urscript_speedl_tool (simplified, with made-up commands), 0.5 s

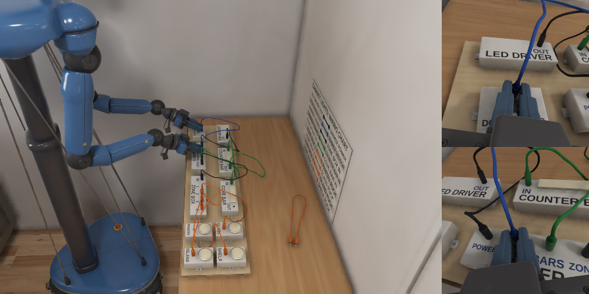R -91 996 1322, 79 51 33, 39 0 -92, 10. L -98 996 1495, 89 43 -12, -13 0 -99, 10. Base. Camera 1059, 0 60 80, 100 -1 0

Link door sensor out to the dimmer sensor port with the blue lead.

right: speedl(in_tool([0.000, 0.000, 0.000, 0.00, 0.00, 0.00]), a=5)
right: rq_move(187)
left: speedl(in_tool([0.000, 0.000, 0.000, 0.01, 0.01, 0.01]), a=5)
left: rq_move(186)
set_base([0.000, 0.000, 0.000])
